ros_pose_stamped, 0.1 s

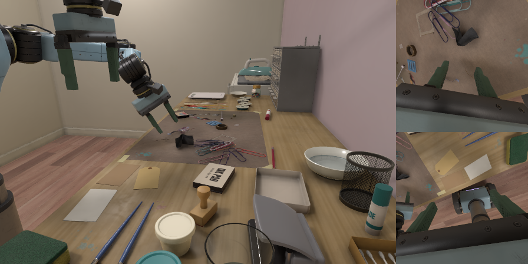R 450 69 249, 0 0 -100, 0 -100 0, 110. L 454 354 67, 37 29 -88, -58 -68 -46, 53. Camera 843 -338 312, -35 88 -33, 93 37 -2
right_pose: {position: {x: 0.4501, y: 0.0688, z: 0.2489}, orientation: {x: 1.000, y: 0.000, z: 0.000, w: 0.000}}
right_gripper: {position: 0.1100}
left_pose: {position: {x: 0.4537, y: 0.3540, z: 0.0666}, orientation: {x: -0.907, y: 0.346, z: -0.124, w: 0.206}}
left_gripper: {position: 0.0534}

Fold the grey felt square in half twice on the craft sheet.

right_pose: {position: {x: 0.4500, y: 0.0688, z: 0.2491}, orientation: {x: 1.000, y: 0.000, z: 0.000, w: 0.000}}
left_pose: {position: {x: 0.4553, y: 0.3562, z: 0.0678}, orientation: {x: -0.952, y: 0.232, z: -0.102, w: 0.174}}
